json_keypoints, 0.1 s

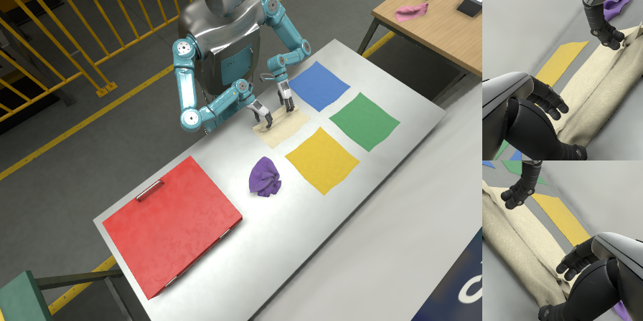R 468 -74 31, 24 0 -97, 95 23 23, 50, tips 15 15 124, 21 79 126, 4 79 126. L 467 78 31, 24 0 -97, -95 23 -23, 50, tips 15 -14 124, 21 -79 126, 4 -80 125. Base. Camera 924 -526 1039, -33 21 -92, 61 79 -4
{"right": {"points": [439.4, -74.0, 147.1, 434.7, -82.2, 22.5, 500.7, -66.3, 38.5], "thumb": [15.1, 14.6, 124.2], "index": [21.4, 79.1, 125.6], "middle": [3.9, 79.5, 125.6]}, "left": {"points": [438.1, 77.8, 147.5, 433.7, 85.8, 22.8, 500.3, 69.9, 39.3], "thumb": [15.0, -14.0, 124.5], "index": [20.8, -79.3, 125.6], "middle": [3.9, -79.5, 125.4]}, "base": [0.0, 0.0, 0.000]}

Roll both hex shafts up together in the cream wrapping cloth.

{"right": {"points": [448.6, -74.5, 146.2, 438.0, -82.2, 21.9, 504.8, -66.3, 34.8], "thumb": [15.2, 14.4, 124.2], "index": [21.4, 79.2, 125.6], "middle": [4.0, 79.8, 125.7]}, "left": {"points": [447.8, 78.1, 146.7, 436.9, 85.7, 22.3, 504.5, 69.7, 35.5], "thumb": [15.1, -13.8, 124.5], "index": [20.8, -79.7, 125.5], "middle": [3.9, -79.8, 125.5]}, "base": [-0.2, 0.0, 0.000]}
